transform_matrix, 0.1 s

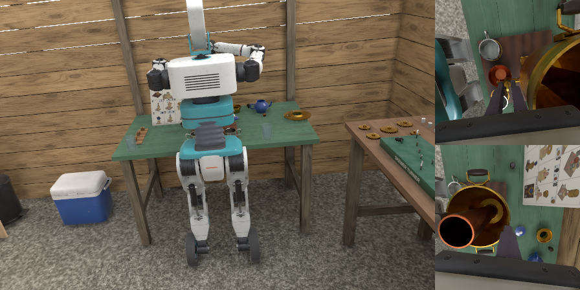R 463 -36 1013, 0 0 -100, 99 -16 0, 0. L 260 -9 901, 0 0 -100, 100 0 0, 19. Base. Camera -1606 -114 1619, 89 4 -45, 0 -100 -10
right matrix: 0.157 0.988 0.002 0.463 0.988 -0.157 0.001 -0.036 0.002 0.002 -1.000 1.013; gripper: 0.000
left matrix: -0.002 1.000 -0.003 0.260 1.000 0.002 -0.003 -0.009 -0.003 -0.003 -1.000 0.901; gripper: 0.019
base: 0.000 0.000 0.000

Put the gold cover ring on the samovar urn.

right matrix: 0.161 0.987 0.003 0.463 0.987 -0.161 0.002 -0.037 0.002 0.002 -1.000 1.028
left matrix: -0.002 1.000 -0.002 0.260 1.000 0.002 -0.004 -0.009 -0.004 -0.002 -1.000 0.918
